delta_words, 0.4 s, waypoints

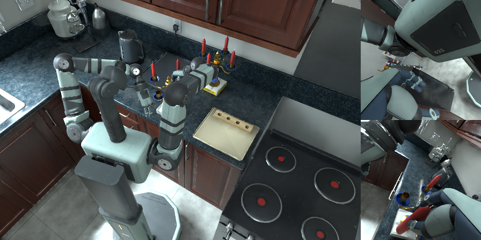R -34 869 896, -20 97 -16, -59 1 81, 13, tips 13 26 105, 20 51 105, 5 52 106, -8 35 48. L -181 938 800, 1 100 0, -47 0 88, 44, tips 13 -11 105, 20 -68 105, 5 -67 105, -8 -34 55. Base. Camera 1212, -1 78 62, 100 1 0

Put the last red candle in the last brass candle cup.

R left 80 down 1 away 43 ccw 8 close 13t501516495i499492497m500493497r500500500 L away 1 open 1t500500500i500500500m500499500r500500499 B500500500
